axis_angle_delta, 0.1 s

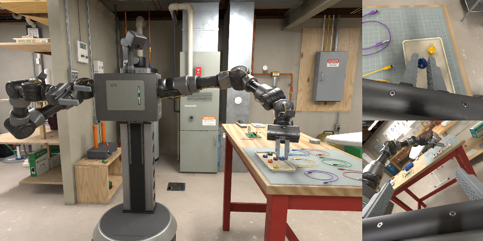R 457 -83 1100, -1 100 -7, 91 -2 -41, 110. L 572 698 892, 66 -24 -71, -34 -94 0, 16. Camera 1358 374 1144, -99 -5 -16, -5 100 0

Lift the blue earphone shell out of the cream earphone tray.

right position: 0.0 0.0 0.0
left position: 0.0 0.0 0.9; rotation: -0.13 0.96 -0.26 0.1; gripper: 1.0
